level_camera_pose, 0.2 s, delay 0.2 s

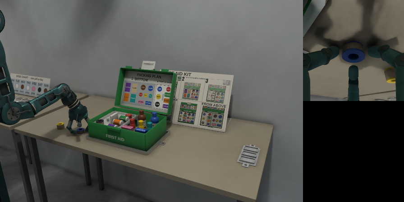R -390 567 1235, -11 91 39, -96 -20 18, 45, tips 0 -37 152, 32 18 152, -17 10 153. Base. Camera 1391, -1 33 94, 100 3 0
R403642559489591539404480518045t500500500i500500500m500500500 B500500500

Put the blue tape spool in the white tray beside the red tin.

R403642559489591539404480518038t500507500i496497501m499500500
